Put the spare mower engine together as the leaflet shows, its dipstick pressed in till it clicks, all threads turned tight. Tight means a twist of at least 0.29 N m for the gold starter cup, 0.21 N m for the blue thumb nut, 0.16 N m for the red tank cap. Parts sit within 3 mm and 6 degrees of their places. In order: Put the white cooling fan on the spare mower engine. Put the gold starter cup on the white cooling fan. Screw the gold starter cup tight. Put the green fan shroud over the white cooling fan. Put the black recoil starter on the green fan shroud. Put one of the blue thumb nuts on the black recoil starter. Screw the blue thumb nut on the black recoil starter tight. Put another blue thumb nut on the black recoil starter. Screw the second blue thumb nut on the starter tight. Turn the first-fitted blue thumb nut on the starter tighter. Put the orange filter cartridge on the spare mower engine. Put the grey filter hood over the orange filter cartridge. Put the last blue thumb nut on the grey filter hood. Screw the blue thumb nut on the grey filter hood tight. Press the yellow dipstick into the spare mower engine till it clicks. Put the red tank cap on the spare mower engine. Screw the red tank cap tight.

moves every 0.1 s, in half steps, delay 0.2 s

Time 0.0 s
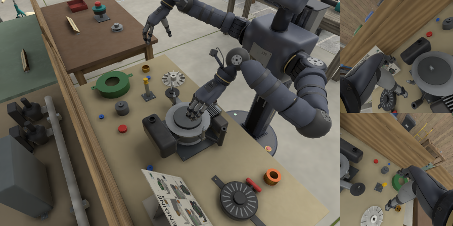C550 R480625477500600500411500455096t515488623i521606624m504606625r487607622l472604602e515619556 L524646383500600500589500545096t515512623i521394624m504394625r487393622l472396602e606631351

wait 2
Li501500500r500511501l500502501
Li502500500m501500500r500542494l502524507
Li502500500m502500500r502564467l506554496
Lr503552448l507562468
Lr502524453l504538454
Ll502512463
Ll500499483
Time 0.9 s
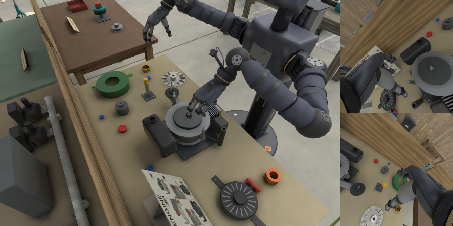C550 R480625477500600500411500455096t515488623i521606624m504606625r487607622l472604602e515619556 L524646383500600500589500545096t515512623i523394624m506394625r489457592l477449598e606631351

Lr500500498
Lr500500498
Ri501500500r500489501l500498501 Lr500500499l501500499
Ri502500500m501500500r500458494l502476507
Rm502500500r502436467l506446496
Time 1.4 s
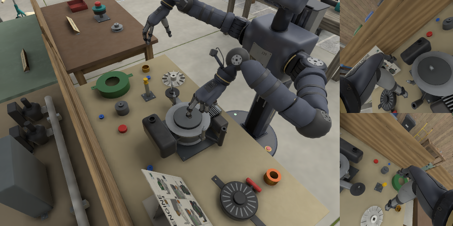C550 R480625477500600500411500455096t515488623i521606624m504606625r487606622l472604602e515619556 L524646383500600500589500545096t515512623i523394624m506394625r490460566l478461560e606631351

Rm502500500r503448447l507438468
Ri501500500r502475456l504462454
Rl502488462
Rl500500484
Rr500501495l501500494
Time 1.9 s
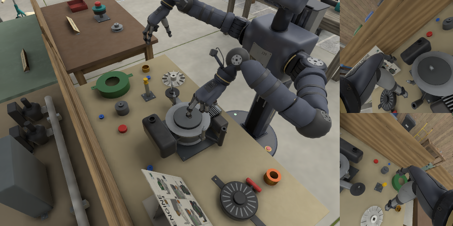C550 R480625477500600500411500455096t515488623i523605624m506606625r490539572l478538570e515619556 L524646383500600500589500545096t515512623i523394624m506394625r490460566l479461560e606631351

Rl500500498
R503500496496500497500
R508502489491502494500
R513504484485502492500e505498509
R518504476480502487500e506498513
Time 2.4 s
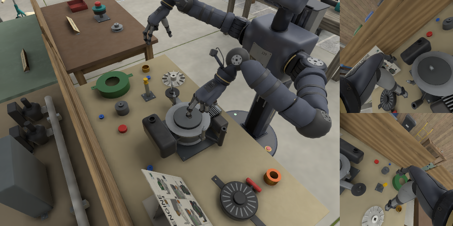C550 R481625476501600498411500455096t515488623i524605624m506606625r490540566l478539560e515619556 L524646383500600500589500545096t515512623i523394624m506394625r490460566l479461560e606631351

R525500471475504482500e506498513
R532500466469506477500e508498515
R538498463464508470500e507502517
R543494460459510463500e509502520
R547486459455514454500e511502522
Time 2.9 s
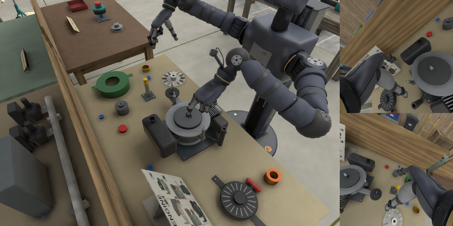C550 R488625468518595474409506458096t515488623i524605624m506606625r490540566l478539560e516619559 L524646383500600500589500545096t515512623i523394624m506394625r490460566l479461560e606631351

R549476459452516446500e512502524
R551466461451520438500e512502524
R548456465449522427500e514504526
R541446472448524417500e516506529
R529436480448526409500e517508531
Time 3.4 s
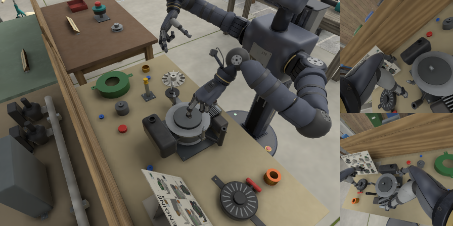C550 R503617455551556434414536464096t515488623i524605624m506606625r490540566l478539560e519619565 L524646383500600500589500545096t515512623i523394624m506394625r490460566l479461560e606631351

R516426490449528401500e519506531
R500422500448528391500e521508534
R480424513449528385500e521508532
R457432526448528379500e521512532
R440442537447526374500e523510532
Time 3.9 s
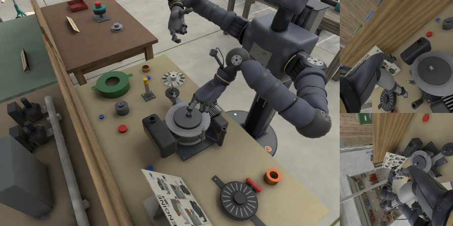C550 R507595451539467414463580452096t515488623i524605624m506606625r490540566l478539560e524621573 L524646383500600500589500545096t515512623i523394624m506394625r490460566l479461560e606631351

R425462549447524374500e524510530
R418484558447524374500
R415508564447526376500
R418532570446526380500
R426556573445528384500
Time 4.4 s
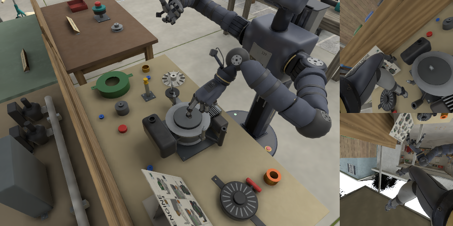C550 R484583465449435444533546417096t515488623i524605624m506606625r490540566l478539560e530623582 L524646383500600500589500545096t515512623i523394624m506394625r490460566l479461560e606631351

R436580571447530388500
R453598570448530393500e521514522
R469612568452532395500e523510522
R490616565455536402500e520512517
R507622558460538407500e518510515
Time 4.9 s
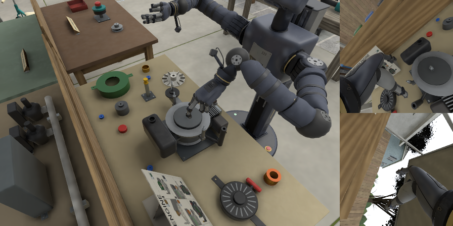C550 R465606486402508483513466407096t515488623i524605624m506606625r490540566l478539560e536627589 L524646383500600500589500545096t515512623i523394624m506394625r490460566l479461560e606631351

R522618552463538413500e516510513
R535612546468538420500
R546604544475538427500
R553594539482536434500
R556582531485534439500
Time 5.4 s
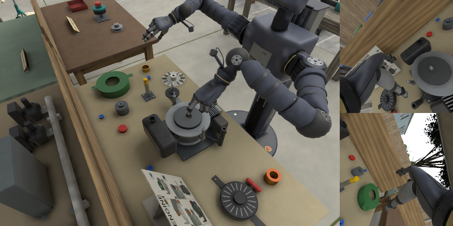C550 R471642501438578498445454431096t515488623i524605624m506606625r490540566l478539560e541631593 L524646383500600500589500545096t515512623i523394624m506394625r490460566l479461560e606631351

R556568527490532448500
R555556523493526456500
R550546520496522463500
R540536516499518469500
R530526513500514476500
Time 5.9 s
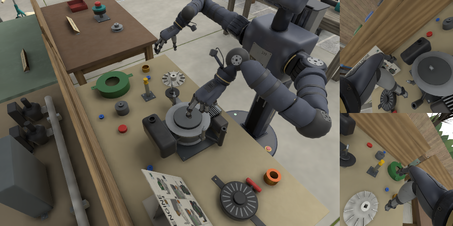C550 R488663510483599499411485457096t515488623i524605624m506606625r490540566l478539560e544636596 L524646383500600500589500545096t515512623i523394624m506394625r490460566l479461560e606631351

R523516508501510484500
R514508504499506492500
hold
hold
hold
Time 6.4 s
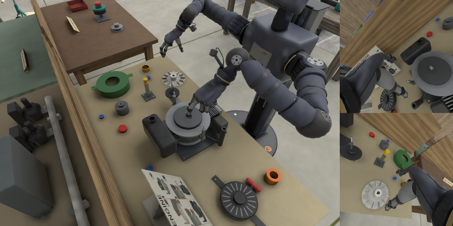C550 R495668513500600500406500466096t515488623i524605624m506606625r490540566l478539560e545637596 L524646383500600500589500545096t515512623i523394624m506394625r490460566l479461560e606631351

L502500498
L505496493498500500500e509492497
L513492484494502499500e523476494
L521488471492504499500e538466490
L531486460492504497500e552460488
L540484452494504497500e567454488
L547484447496502497500e577456490
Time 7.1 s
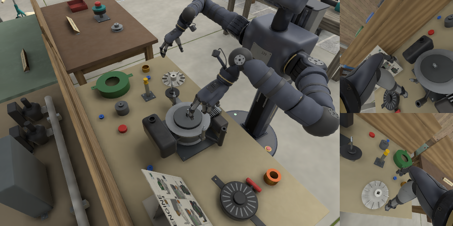C550 R495668513500600500406500466096t515488623i524605624m506606625r490540566l478539560e545637596 L526645379501600496590501544096t515512623i523394624m506394625r490460566l479461560e611627350

L551486445e580464492
L551490447504500501500e582474495
L548494453508500501500e580482496
L542496462508500503500e567488500
L535498473508500503500e553498500
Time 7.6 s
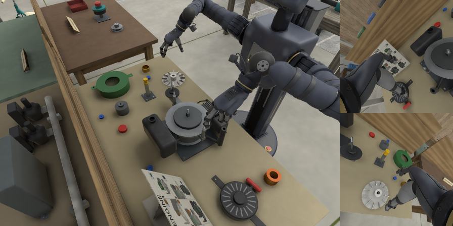C550 R495668513500600500406500466096t515488623i524605624m506606625r490540566l478539560e545637596 L539641365502600494591500542096t515512623i523394624m506394625r490460566l479461560e632617348

L523500483506500503500e535504499
L509500491e516500501
hold
hold
hold
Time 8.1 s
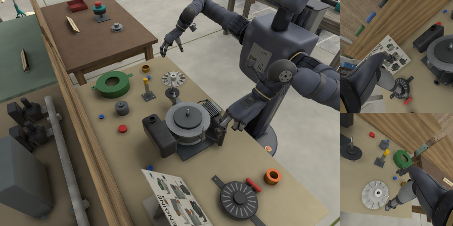C550 R495668513500600500406500466096t515488623i524605624m506606625r490540566l478539560e545637596 L547641359500600500591500542096t515512623i523394624m506394625r490460566l479461560e644616348

hold
R500510500500492500500t500507501i500489501m500493500
R500522500500482500500t500512501i500485501m500488500
R500532502500476500500t500512501i500487500m500488500
R500538502500470500500t500513500i500489500m500488500
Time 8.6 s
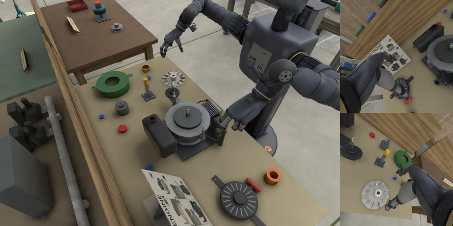C550 R495669513500600500407500464096t515489623i524603625m506605625r490540566l478539560e545637597 L547641358500600500591500542096t515512623i523394624m506394625r490460566l479461560e644615348

R500540500500468500500t500512500i500490500m500488500
R500540500500468500500t500511500i500494500m500488500
R502540500500468500500t500505500i500496500m500495500
R500540500500468500500t500501500i500499500m501500500
R500540502500468500500t501515499i500491500m500494499r500501498l501501499
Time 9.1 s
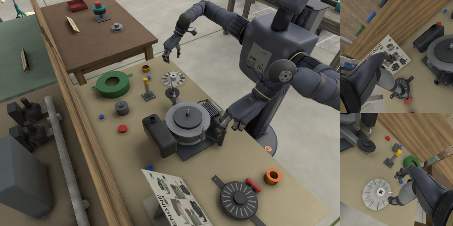C550 R495679513500600500420500439060t515509624i524583625m506585625r490540566l478539560e549643599 L547641359500600500591500542096t515512623i523394624m506394625r490460566l479461560e644615348

R500540502500468500500t500502500i500499500m500498500r500501500l501500500
R500540500500470500500t501516498i499492499m500491498r500500499l500500499
R500540500500476500500t499494500i500504500m500501500r500500501l500500501
R502540500500484500500
R500538500500492500500m500504501
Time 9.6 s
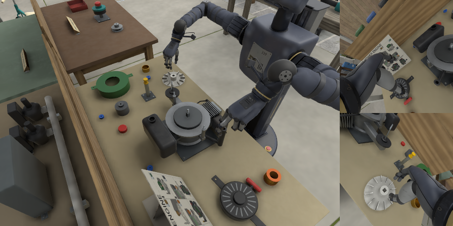C550 R495691513500600500442500418045t516518624i523578625m506579625r490540566l479539559e551644600 L547641359500600500591500542096t515512623i523394624m506394625r490460566l479461560e644615348

R500528500
R500516500
hold
hold
hold
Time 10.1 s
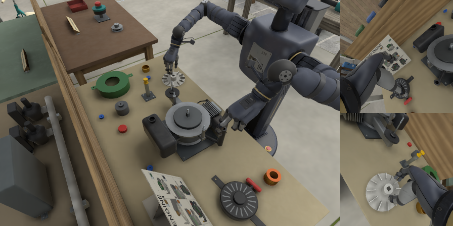C550 R495699513500600501449501414053t515513624i524581625m506581625r490540566l479539560e551644600 L547641359500600500591500542096t515512623i523394624m506394625r490460566l479461560e644615348

R504518501500506502500
R506534501500512502500
R506538501500512500500
R502534498498508500500
R500532498500504500500
